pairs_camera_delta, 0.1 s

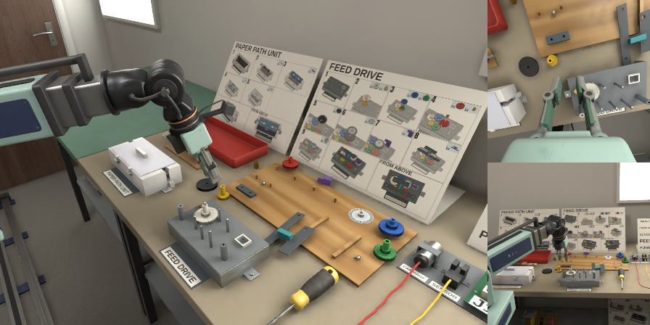R -73 22 771, 31 74 59, 47 42 -78, 26. Base. Camera 512, -4 -87 -50

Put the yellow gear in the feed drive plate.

position x=+11 y=-13 z=+45 rotation rx=-0.4 ry=-5.3 rz=-2.8 grip=+1 | base forward=+0 left=+0 turn_left=+0.0
